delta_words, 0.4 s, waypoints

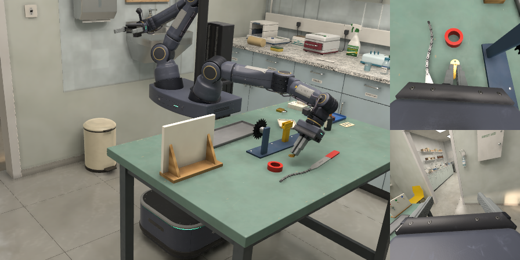R -346 351 2271, -53 7 -85, -84 12 53, 110. L 429 663 1534, -50 81 -30, -53 -2 85, 7. Base. Camera 712, 2 36 93, 100 -6 0

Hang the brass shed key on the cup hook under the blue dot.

R left 1 near 1 tipaway 0 L left 118 up 72 near 79 tipaway 15 ccw 21 tipright 6 close 7 B500500500
